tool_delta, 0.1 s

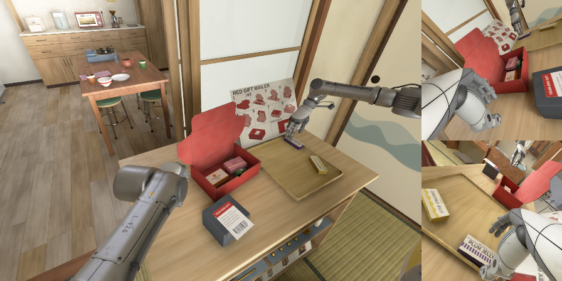R 446 598 852, 0 100 0, -84 0 -54, 71, tips 11 7 134, 26 95 135, 7 94 135, -11 43 71. L -93 514 415, 5 98 17, -29 18 -94, 30, tips 15 -28 134, 25 -74 136, 6 -73 135, -11 -44 71. Base. Camera 667, 1 60 80, 100 -1 0

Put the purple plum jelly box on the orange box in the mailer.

R500500507500500500501t500501500i500500500r500500500 L500500500t500500500i500500500r500500499
